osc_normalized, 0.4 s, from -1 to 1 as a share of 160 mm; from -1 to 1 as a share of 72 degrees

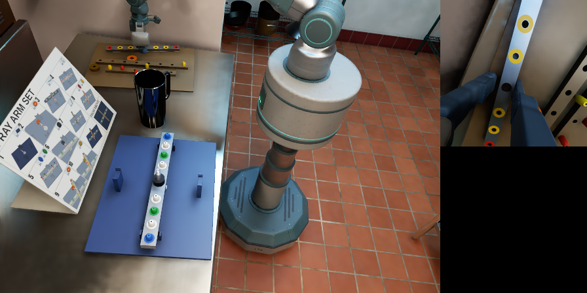R 709 -191 918, -1 0 -100, -30 95 0, 34. Base. Camera 266 1017 1777, 2 -65 -76, -98 -15 10

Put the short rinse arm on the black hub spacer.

[0.000, 0.004, 0.000, 0.000, 0.000, 0.000, 0.71, 0.000, 0.000, 0.000]
